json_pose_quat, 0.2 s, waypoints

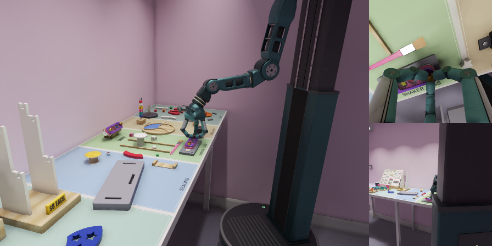R 446 13 28, -1 0 -100, -99 -16 1, 11, tips 0 -14 136, 12 7 137, -11 6 136. Base. Camera 710 1042 428, -20 -93 -30, -98 20 3
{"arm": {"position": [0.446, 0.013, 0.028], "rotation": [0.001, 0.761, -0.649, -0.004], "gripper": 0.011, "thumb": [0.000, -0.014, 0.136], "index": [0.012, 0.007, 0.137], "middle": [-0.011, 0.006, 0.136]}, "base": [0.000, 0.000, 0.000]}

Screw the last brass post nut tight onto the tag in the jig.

{"arm": {"rotation": [0.002, 0.761, -0.648, -0.002], "gripper": 0.008, "thumb": [0.000, -0.013, 0.136], "index": [0.011, 0.006, 0.136], "middle": [-0.010, 0.006, 0.136]}}
